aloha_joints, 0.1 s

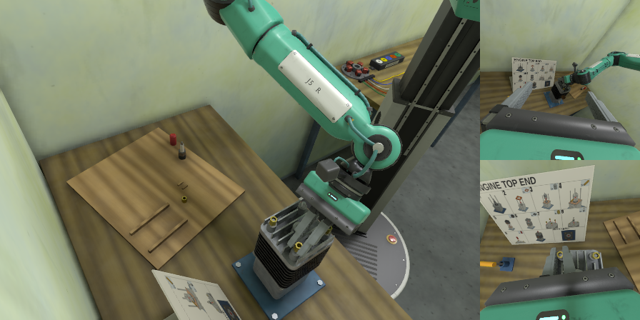R joints 50 48 -89 108 15 -79 -74, 567 -291 245, 55 -31 -77, -50 -87 -1, 11. L joints 26 33 -21 112 -88 66 -24, 557 101 520, 18 -92 -34, -91 -29 29, 110. Torso joints 933. Camera 889 -360 754, -68 -12 -72, -29 95 11
[0.457, 0.584, -0.362, 1.963, -1.535, 1.152, -0.417, 1.00, 0.879, 0.842, -1.556, 1.883, 0.254, -1.380, -1.292, 0.10, 0.933]

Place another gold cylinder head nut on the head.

[0.457, 0.584, -0.362, 1.965, -1.536, 1.152, -0.416, 1.00, 0.874, 0.841, -1.558, 1.878, 0.249, -1.374, -1.288, 0.07, 0.933]
